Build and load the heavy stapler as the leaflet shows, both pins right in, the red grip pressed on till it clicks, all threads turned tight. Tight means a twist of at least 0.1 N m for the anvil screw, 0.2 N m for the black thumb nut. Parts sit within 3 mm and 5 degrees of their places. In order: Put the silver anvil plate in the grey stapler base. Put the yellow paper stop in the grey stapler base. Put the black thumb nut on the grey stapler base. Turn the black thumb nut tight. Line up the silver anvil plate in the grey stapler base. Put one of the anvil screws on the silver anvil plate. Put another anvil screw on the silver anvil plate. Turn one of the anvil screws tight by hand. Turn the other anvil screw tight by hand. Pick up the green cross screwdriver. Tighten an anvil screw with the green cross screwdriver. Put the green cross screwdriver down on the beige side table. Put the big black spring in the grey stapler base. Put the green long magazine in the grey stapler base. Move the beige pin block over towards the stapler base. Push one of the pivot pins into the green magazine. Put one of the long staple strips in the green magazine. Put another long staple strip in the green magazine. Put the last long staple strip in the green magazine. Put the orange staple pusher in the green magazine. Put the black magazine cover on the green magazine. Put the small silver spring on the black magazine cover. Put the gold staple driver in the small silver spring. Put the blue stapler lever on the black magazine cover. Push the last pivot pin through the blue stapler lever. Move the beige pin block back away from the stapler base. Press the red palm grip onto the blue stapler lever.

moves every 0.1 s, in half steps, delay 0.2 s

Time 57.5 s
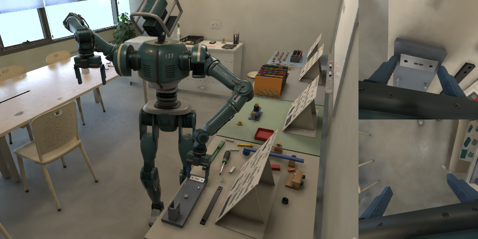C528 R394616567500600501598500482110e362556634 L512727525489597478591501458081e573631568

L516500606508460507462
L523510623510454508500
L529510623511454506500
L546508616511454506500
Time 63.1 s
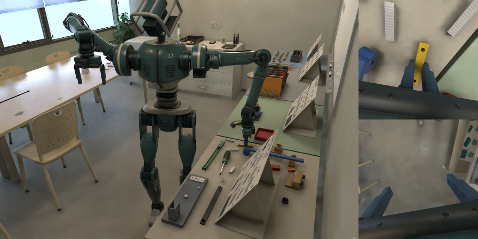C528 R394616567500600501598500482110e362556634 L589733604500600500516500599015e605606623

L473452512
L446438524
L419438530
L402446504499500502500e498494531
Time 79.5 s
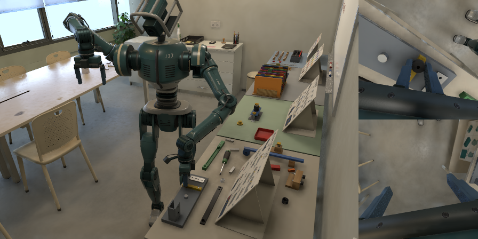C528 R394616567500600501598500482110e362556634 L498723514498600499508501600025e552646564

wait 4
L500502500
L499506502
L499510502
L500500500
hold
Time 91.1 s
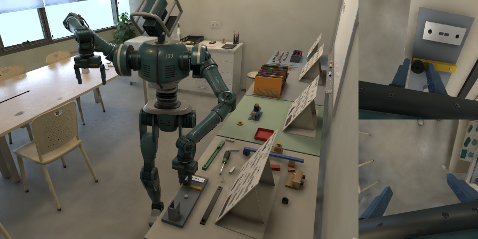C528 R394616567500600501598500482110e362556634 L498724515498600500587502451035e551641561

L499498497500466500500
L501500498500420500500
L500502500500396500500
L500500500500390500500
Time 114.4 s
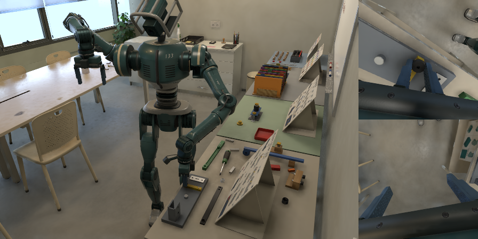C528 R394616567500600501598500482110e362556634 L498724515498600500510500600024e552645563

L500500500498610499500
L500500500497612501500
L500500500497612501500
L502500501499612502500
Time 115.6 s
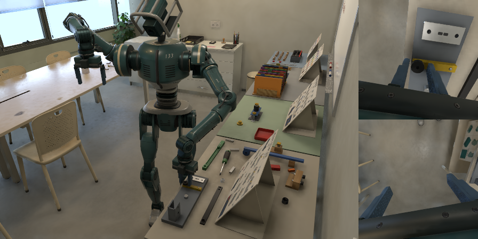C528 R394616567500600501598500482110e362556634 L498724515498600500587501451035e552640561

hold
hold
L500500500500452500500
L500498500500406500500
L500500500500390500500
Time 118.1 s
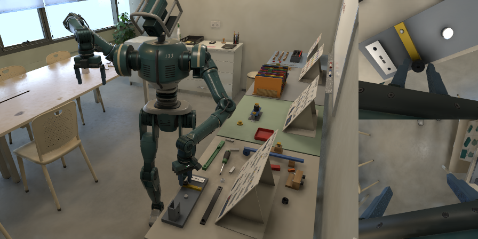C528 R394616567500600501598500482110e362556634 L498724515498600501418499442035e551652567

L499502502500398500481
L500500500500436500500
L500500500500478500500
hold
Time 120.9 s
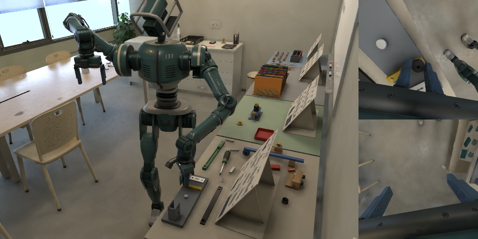C528 R394616567500600501598500482110e362556635 L498724515498600500471499596025e552647564

L502500501500552500500
L500500500500552500500
L500500500500552500500
L502500501500552500500
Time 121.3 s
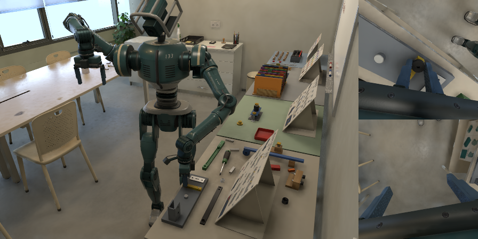C528 R394616567500600501598500482110e362556635 L498724515498600500505500600025e552645563

L502500501500552500500
L502500501499552502500
L502500501499552502500
L502500501498552499500
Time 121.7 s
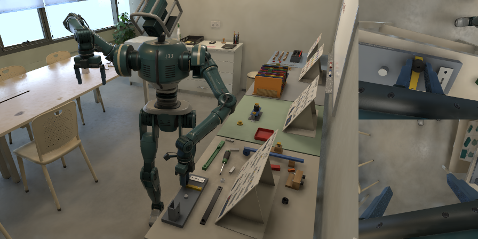C528 R394616567500600501598500482110e362556635 L498724515498600501548500588025e552644562

L502500501498552499500
L502500501500552500500
L502500501500552500500
L502500501499552502500
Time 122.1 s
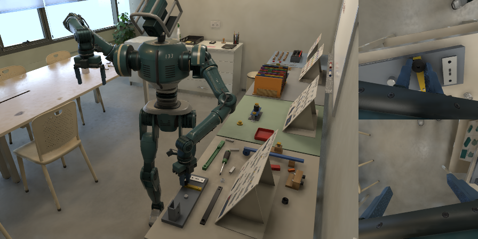C528 R394616567500600501598500482110e362556635 L498724515498600501578501562025e552643562

L502500501499552502500
L502500501498552499500
L501498503498550499500
L502500501500538500500
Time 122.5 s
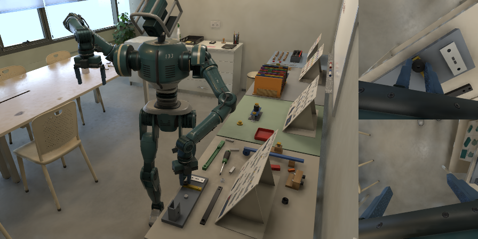C528 R394616567500600501598500482110e362556635 L498724515498600501595502532025e552642562

L502500501500526500500
L502500501500520500500
L502500501500518500500
L502500501500518500500
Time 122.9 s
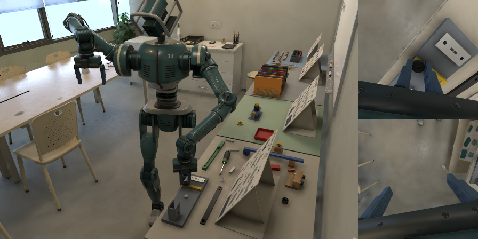C528 R394616567500600501598500482110e362556635 L498724515498600500600502502023e552641561

L502500501500520500500
L500500500500498500500
hold
hold
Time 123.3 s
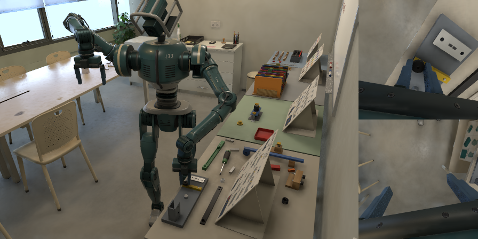C528 R394616567500600501598500482110e362556635 L498724515498600500600502490023e552641561

hold
hold
L500500500500512500500
L500500500500524500500
L500500500500520500500
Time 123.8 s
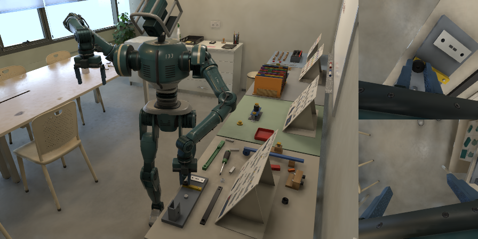C528 R394616567500600501598500482110e362556634 L498724516498600500600502493023e552641561

hold
hold
L500500500500504500512
hold
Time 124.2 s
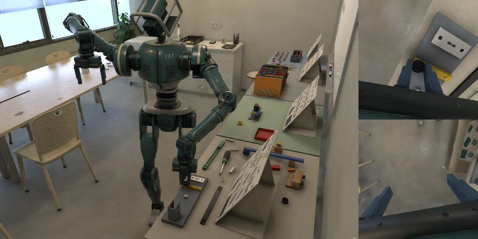C528 R394616567500600501598500482110e362556635 L498724515498600500599502484023e552641561

hold
hold
hold
hold
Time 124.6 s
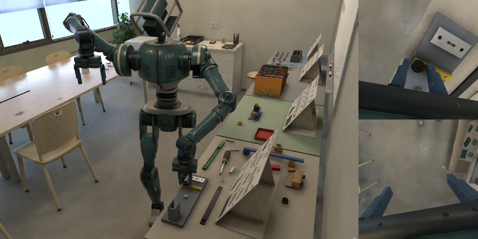C528 R394616567500600501598500482110e362556635 L498724515498600500598502482035e552641561

L508476507500504500540
L522454516500510500540
L551456536498524499540
L575474554499536497540
L562500543501528498536
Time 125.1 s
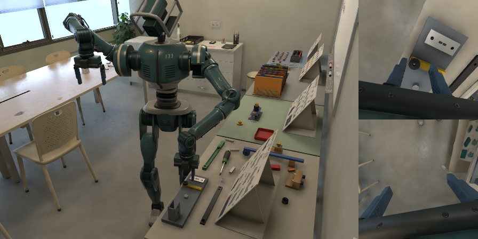C528 R394616567500600501598500482110e362556635 L501718518498600500597502476049e556638561

L532522523501516498500
L511522510
hold
hold
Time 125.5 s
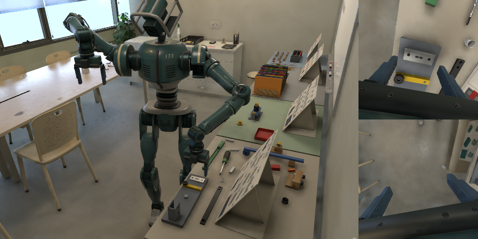C528 R394616567500600501598500482110e362556635 L512719526500600499591500459085e569635567

hold
L502514501
L502528501500502500500
L502530501
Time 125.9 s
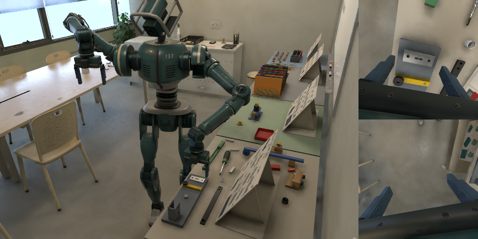C528 R394616567500600501598500482110e362556635 L512719526500600499591500459090e569635567

L503524499
L502522501
L500520500
L498512499
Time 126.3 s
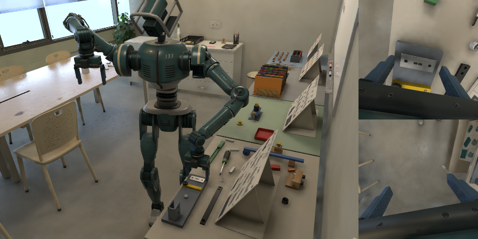C528 R394616567500600501598500482110e362556635 L513726526500600500591500458090e568638568

hold
hold
L500498500500500500473
hold
hold
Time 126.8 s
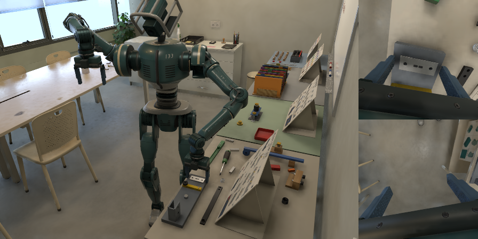C528 R394616567500600501598500482110e362556635 L512728526500600499591500458090e567639568

hold
hold
hold
hold
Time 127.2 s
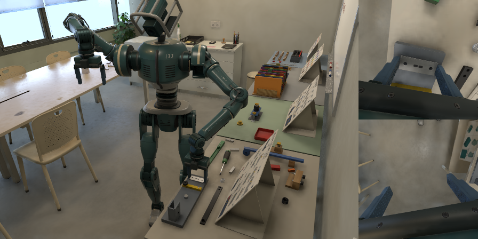C528 R394616567500600501598500482110e362556635 L512728526500600499591500458072e567639568

hold
L499500502
L499500504
L499500504
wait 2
L499500502
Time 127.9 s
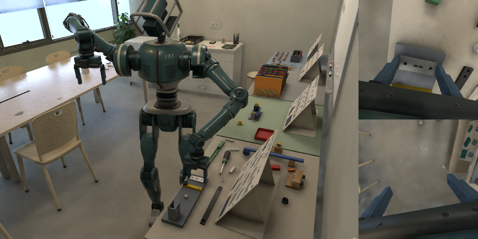C528 R394616567500600501598500482110e362556635 L512728527500600499591500458072e567639568

L497500503
hold
hold
hold
hold
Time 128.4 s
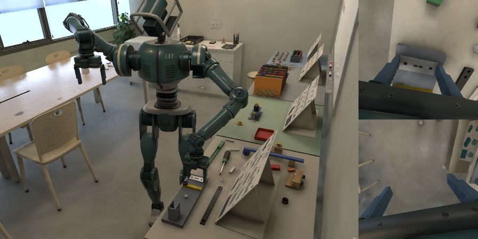C528 R394616567500600501598500482110e362556635 L512728527500600499591500458072e567639568

L501502498
hold
L501502498500500500510
hold
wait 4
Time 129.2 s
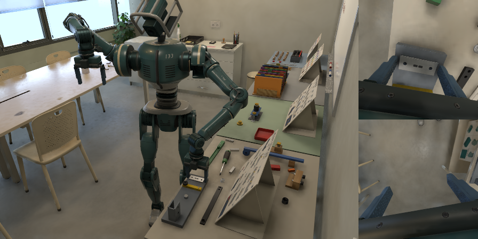C528 R394616567500600501598500482110e362556635 L512728527500600500591500458082e567639568

L509476505500496500460
L521458513500492500460
L553468532500480500460
L584490551502468501462
L601502558502462501500
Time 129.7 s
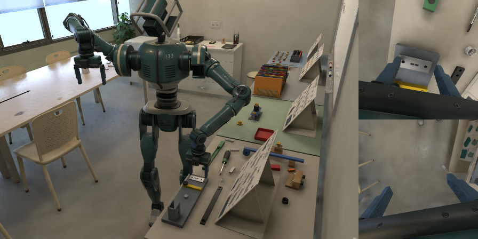C528 R394616567500600501598500482110e362556635 L514723528500600499592500461067e570637569

L603504559500460500500
L600504560500460500500
L600502560500460500500
L603498559502462501500
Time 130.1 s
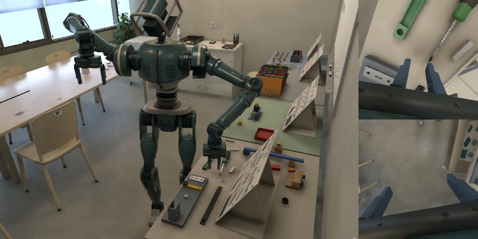C528 R394616567500600501598500482110e362556635 L537722542500600499600500491029e587632582

L603494559502462501500
L603492559501462498500
L601490558501462498500
L602488556500462500500
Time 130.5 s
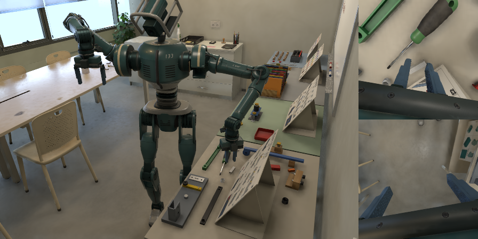C528 R394616567500600501598500482110e362556635 L560722555500600500598500521029e599623599

L602486554500462500500
L604482555502462501500
L602480554502462501500
L602480554500464500500e503458556
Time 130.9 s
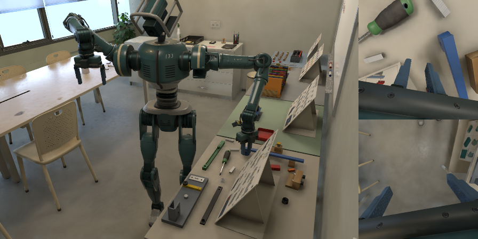C528 R394616567500600501598500482110e362556635 L583719567500600500588500548029e604611614

L602480554500464500500e501468555
L599480551500464500500
L592486547500468500500
L562506535501478498500
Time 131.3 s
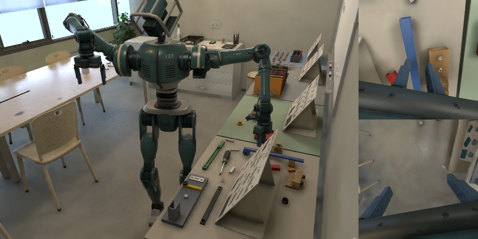C528 R394616567500600501598500482110e362556635 L603715578500600500573500568029e605602627

L530522516501488498500
L511520504
L504508501
hold
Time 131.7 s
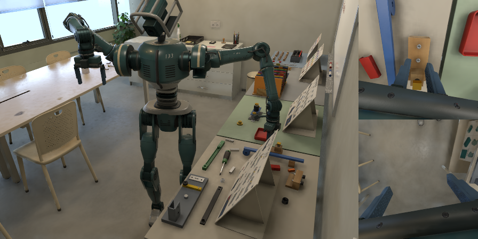C528 R394616567500600501598500482110e362556635 L617716585500600500559500580029e605600630

hold
hold
hold
L504516495
L506530494500502500500
